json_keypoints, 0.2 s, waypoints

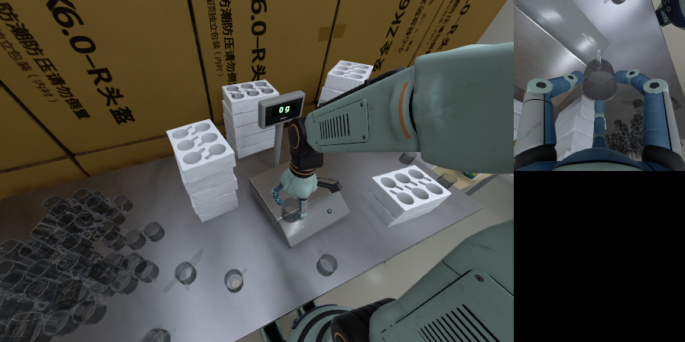R 296 -35 1026, -1 2 -100, -35 94 2, 53, tips 0 -35 146, 30 17 146, -30 17 146. Base. Head -22 47. Camera 47 180 1505, 63 -26 -73, -38 -93 0
{"arm": {"points": [296.3, -36.9, 1146.0, 308.4, -69.0, 1025.4, 282.8, -0.8, 1026.6], "thumb": [0.0, -34.7, 146.2], "index": [29.9, 16.9, 146.2], "middle": [-29.7, 17.2, 146.3]}, "base": [0.0, 0.0, 0.000], "head": [-0.387, 0.820]}

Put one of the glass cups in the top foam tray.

{"arm": {"points": [285.8, -100.3, 1146.0, 293.9, -128.0, 1026.0, 277.4, -72.4, 1026.1], "thumb": [0.0, -25.1, 143.4], "index": [17.8, 9.8, 142.0], "middle": [-17.8, 10.0, 142.1]}}
